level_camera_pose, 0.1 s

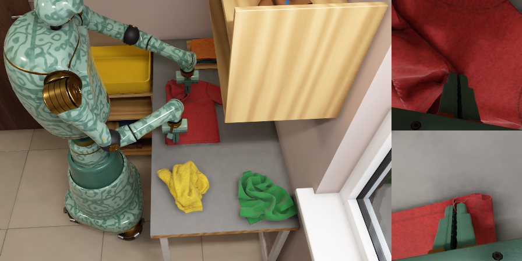R -94 1365 1034, 0 100 0, -100 0 -6, 4. L -43 1363 1346, 0 100 1, 100 0 5, 2. Base. Camera 2193, 0 78 62, 100 0 0
R476841509500600500400500494004 L489841587500600501600500505002 B500500500

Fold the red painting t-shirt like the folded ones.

R478841509500600500400500494020 L491841587500600501600500505021
